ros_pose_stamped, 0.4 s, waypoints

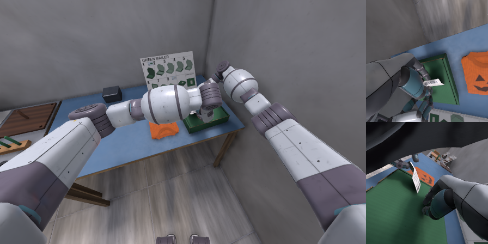R 843 -119 888, -6 16 -99, -28 94 17, 7, tips 21 44 153, 30 71 155, 6 71 154. L 693 -83 952, 81 31 -50, 25 58 78, 18, tips 22 -39 154, 30 -77 154, 6 -77 154. Base. Head 0 50. Camera 183 0 1456, 64 0 -77, 0 -100 0
right_pose: {position: {x: 0.8427, y: -0.1187, z: 0.8876}, orientation: {x: 0.146, y: -0.986, z: -0.084, w: 0.017}}
right_gripper: {position: 0.0068}
right_thumb: {thumb_x: 0.0210, thumb_y: 0.0442, thumb_z: 0.1531}
right_index: {index_x: 0.0298, index_y: 0.0713, index_z: 0.1546}
right_middle: {middle_x: 0.0059, middle_y: 0.0715, middle_z: 0.1543}
left_pose: {position: {x: 0.6930, y: -0.0828, z: 0.9522}, orientation: {x: 0.312, y: 0.807, z: 0.338, w: 0.370}}
left_gripper: {position: 0.0185}
left_thumb: {thumb_x: 0.0217, thumb_y: -0.0385, thumb_z: 0.1537}
left_index: {index_x: 0.0300, index_y: -0.0775, index_z: 0.1542}
left_middle: {middle_x: 0.0055, middle_y: -0.0773, middle_z: 0.1545}
base: {forward: 0.0000, left: 0.0000, turn_left: 0.000}
head: {pan: 0.001, tilt: 0.874}

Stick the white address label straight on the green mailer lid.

right_pose: {position: {x: 0.8428, y: -0.1186, z: 0.8857}, orientation: {x: 0.146, y: -0.985, z: -0.089, w: 0.019}}
right_gripper: {position: 0.0096}
right_thumb: {thumb_x: 0.0210, thumb_y: 0.0417, thumb_z: 0.1534}
right_index: {index_x: 0.0297, index_y: 0.0710, index_z: 0.1541}
right_middle: {middle_x: 0.0059, middle_y: 0.0716, middle_z: 0.1543}
left_pose: {position: {x: 0.6864, y: -0.0428, z: 0.9611}, orientation: {x: 0.316, y: 0.806, z: 0.338, w: 0.370}}
left_gripper: {position: 0.0177}
left_thumb: {thumb_x: 0.0217, thumb_y: -0.0386, thumb_z: 0.1537}
left_index: {index_x: 0.0298, index_y: -0.0770, index_z: 0.1548}
left_middle: {middle_x: 0.0055, middle_y: -0.0774, middle_z: 0.1545}
base: {forward: 0.0000, left: 0.0002, turn_left: 0.000}
